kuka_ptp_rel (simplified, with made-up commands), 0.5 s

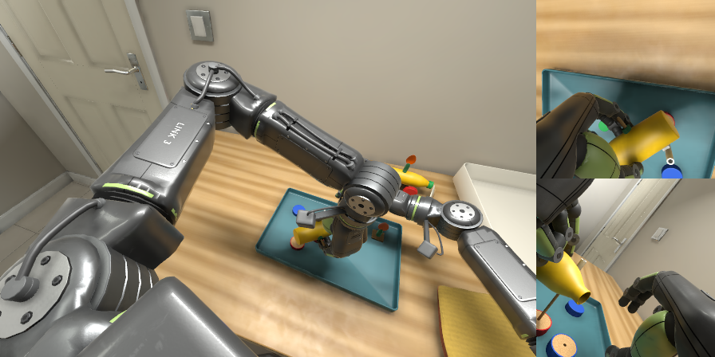R joints 58 14 -64 66 127 -47 -78, 522 116 888, 1 65 -76, -1 76 65, 50, tips 15 14 124, 24 79 125, 6 79 125, -10 40 66, -21 39 60. L joints 101 28 -108 117 85 -81 -33, 397 131 897, 43 60 -68, 33 59 73, 36, tips 14 -21 124, 24 -71 125, 6 -72 125, -10 -43 56, -22 -42 51. Torso joints 375. Base. Camera 89 51 1348, 57 44 -70, 61 -79 0

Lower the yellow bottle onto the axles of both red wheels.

R: GRIP(50.3)
L: PTP_REL {A1 -4.64, A2 -0.76, A3 -2.83, A4 -1.39, A5 -5.21, A6 2.77, A7 -0.75}
L: GRIP(21.0)
